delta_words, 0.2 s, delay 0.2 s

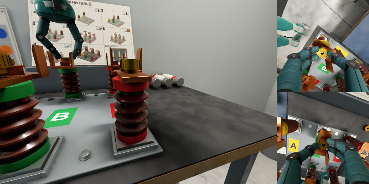R -226 -14 353, 0 100 1, 80 -1 60, 21, tips 0 -20 146, 12 18 147, -12 19 147. L -289 -9 73, 0 100 -1, -78 0 63, 18, tips 0 18 145, 12 -17 147, -12 -17 146. Base. Camera 142, 0 29 96, 100 0 0

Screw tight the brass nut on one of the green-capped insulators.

R right 1 up 2 ccw 55 open 6t500499500i500501500m500500500 L right 1 cw 55 tipright 1 close 15t500494498i500505498m500505498 B500500500
